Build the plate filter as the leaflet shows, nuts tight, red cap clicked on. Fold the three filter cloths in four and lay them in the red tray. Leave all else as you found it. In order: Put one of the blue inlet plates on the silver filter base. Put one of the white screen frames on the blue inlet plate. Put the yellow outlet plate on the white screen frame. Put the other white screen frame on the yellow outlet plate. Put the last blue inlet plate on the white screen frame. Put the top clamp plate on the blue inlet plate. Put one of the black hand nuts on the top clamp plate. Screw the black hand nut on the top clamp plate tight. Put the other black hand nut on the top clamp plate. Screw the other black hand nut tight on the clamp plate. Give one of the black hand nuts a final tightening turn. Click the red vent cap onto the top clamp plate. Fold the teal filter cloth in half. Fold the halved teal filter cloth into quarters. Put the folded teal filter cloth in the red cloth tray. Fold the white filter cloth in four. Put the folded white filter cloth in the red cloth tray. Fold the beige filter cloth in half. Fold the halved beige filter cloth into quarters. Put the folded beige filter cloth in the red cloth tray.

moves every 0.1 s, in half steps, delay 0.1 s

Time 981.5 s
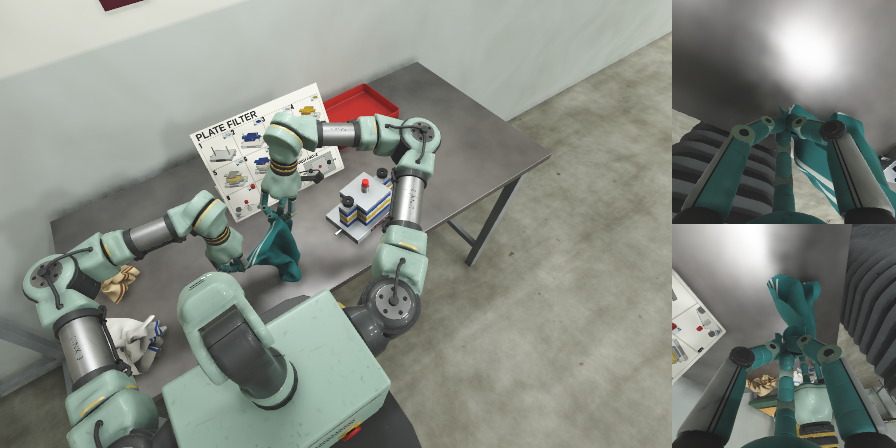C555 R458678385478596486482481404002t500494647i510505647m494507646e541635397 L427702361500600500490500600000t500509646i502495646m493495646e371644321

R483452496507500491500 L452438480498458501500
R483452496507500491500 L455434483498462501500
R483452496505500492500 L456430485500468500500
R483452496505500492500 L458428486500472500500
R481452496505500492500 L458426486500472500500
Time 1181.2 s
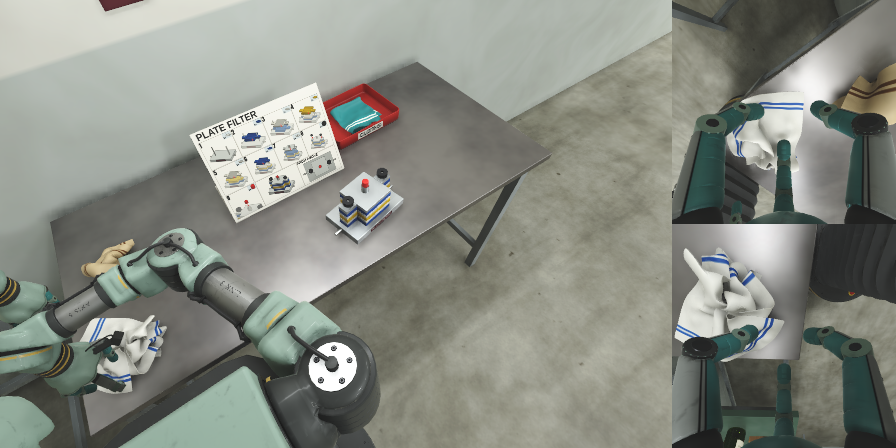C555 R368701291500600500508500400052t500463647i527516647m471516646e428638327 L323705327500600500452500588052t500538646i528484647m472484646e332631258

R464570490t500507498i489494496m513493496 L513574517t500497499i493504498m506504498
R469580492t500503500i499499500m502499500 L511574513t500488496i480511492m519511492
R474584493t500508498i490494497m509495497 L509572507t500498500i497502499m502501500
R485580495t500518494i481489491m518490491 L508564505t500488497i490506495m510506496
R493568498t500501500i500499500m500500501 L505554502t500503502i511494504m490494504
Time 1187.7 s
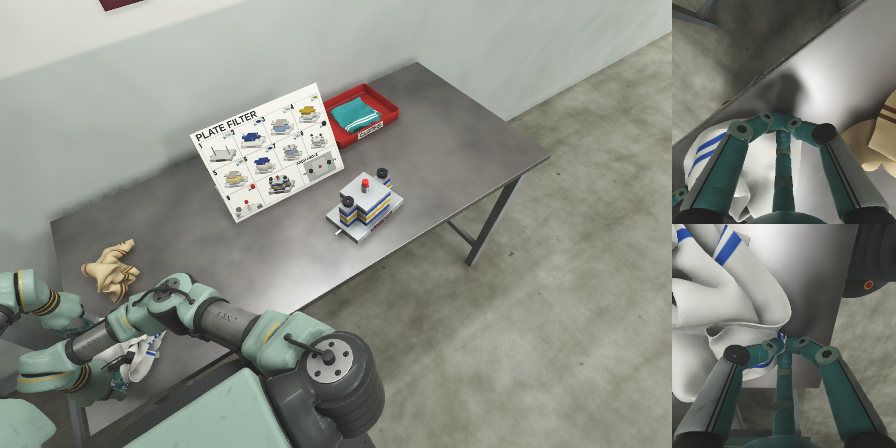C555 R361726290500600500506500400001t500491646i507505647m494504647e425653315 L325726330500600500453500588000t500505647i507498646m491494646e339644264

R508452505500502500500 L509452496499492503500
R515438505m537478462 L511436496499486503500
R519430506500504500500 L515430494498480501500
R522426507 L515426494498474501500
R523426509500504500500 L517426494500472500500
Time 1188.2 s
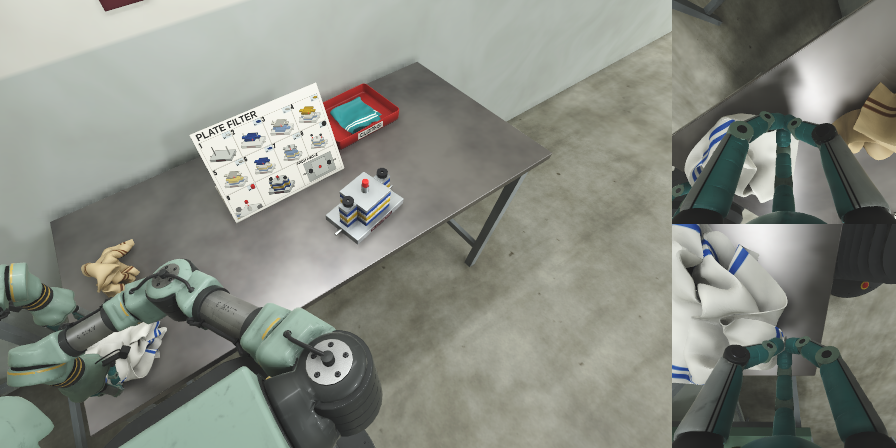C555 R363715291500600500504500400000t500491646i507505647m494504647e426646321 L326716330500600500445500583000t500505647i507498645m491494646e335638262

R523434509 L518432495500474500500
R524442506500504500500 L515442494500478500500
R521454505 L515454494500482500500
R518464502 L513464495500486500500
L509476496
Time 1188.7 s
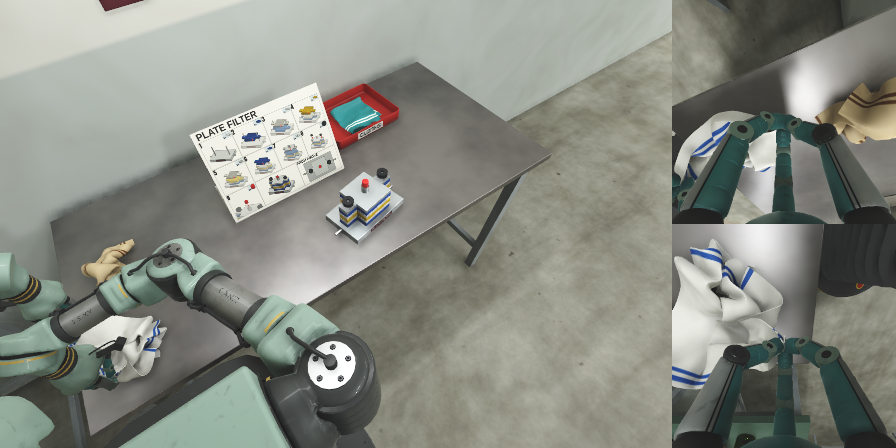C555 R366705292500600501502501400000t500491646i507505647m495505647e428640326 L329705329499600500433500574000t500505647i507499645m491494646e333631260

hold
R504494500i464478463
hold
hold
hold
hold
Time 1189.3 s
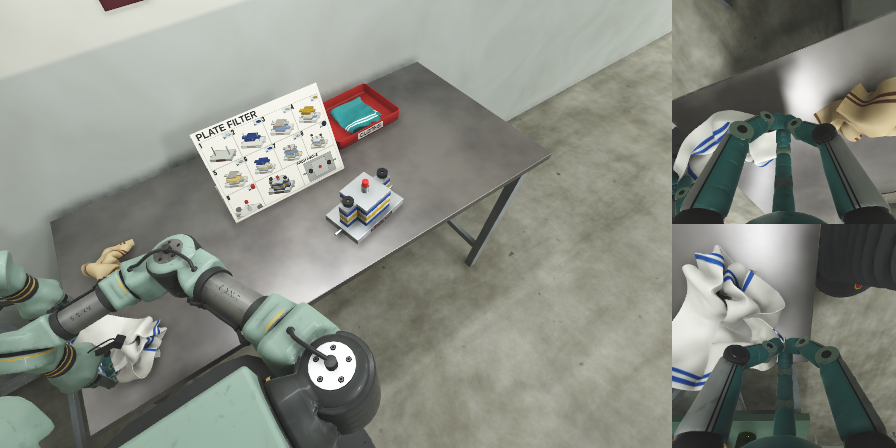C555 R367704293500600500502500400000t500491646i507505647m495505647e428639327 L329704329500600500431500573000t500505647i507499645m491494646e333631259

L504496499
hold
L504496499
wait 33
R510490503 L506488498500496500500
R515480507 L507480497500492500500
R525468514500502500500 L512466498500484500500
R532456518 L516456496500478500500
R540448521 L518446497500472500500
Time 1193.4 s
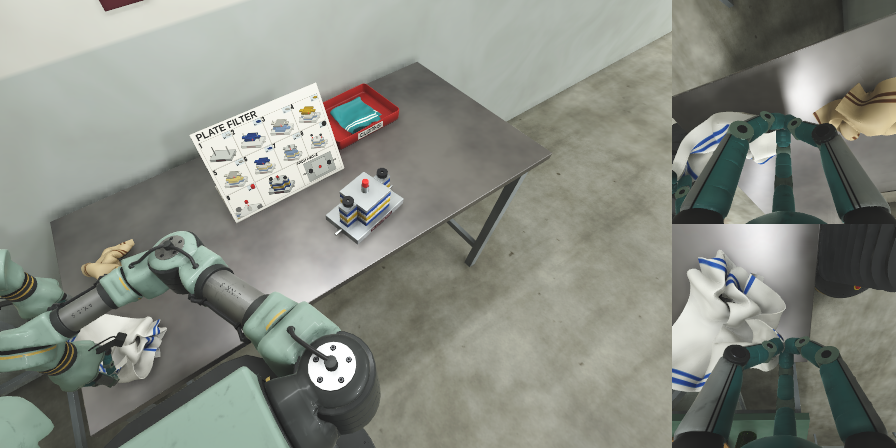C555 R369701294500600500502500400000t500492646i507504647m496505646e430637330 L330701329500600500428500569000t500505647i507499645m491494646e332629259

R546442525498502501500 L521440494500470500500
R549438528 L523436493500468500500
R550438530500504500500 L525436493500466500500
R552438529 L525438493500466500500
R552440529 L527438492500466500500
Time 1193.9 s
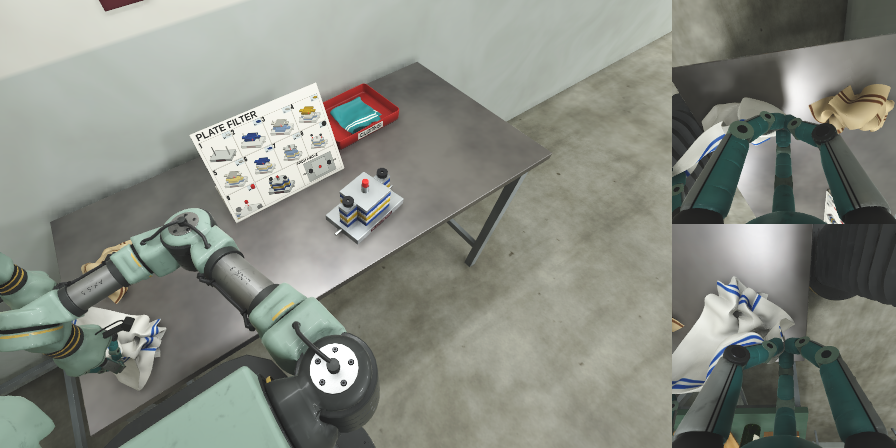C555 R377690299500600500500500400000t500492646i507504647m496505646e437630339 L334690328500600500415500553000t500505647i507499645m491494646e331623257

R552440529500502500500 L529440491499466498500
R554442529 L531440492500466500500
R554444531 L533444492499466498500
R555446533 L533444492500466500500
R558446534499496498500e548474537 L532444490500466500500
